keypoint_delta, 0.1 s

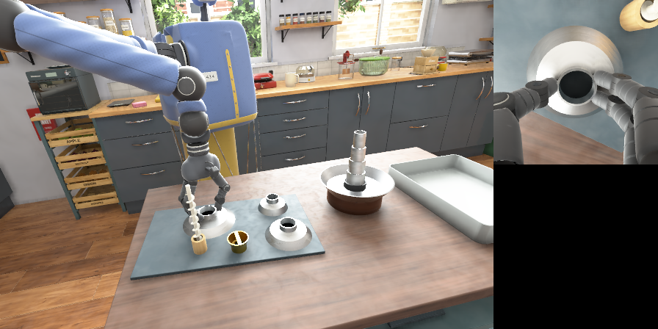R -154 440 655, 0 100 -7, -82 -4 -56, 45, tips 0 -35 176, 15 32 178, -15 33 178. Base. Camera 1275, -3 42 91, 100 8 0

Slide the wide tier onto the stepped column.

R499496500488499491513500507t500520494i500485496m500485496 B500500500
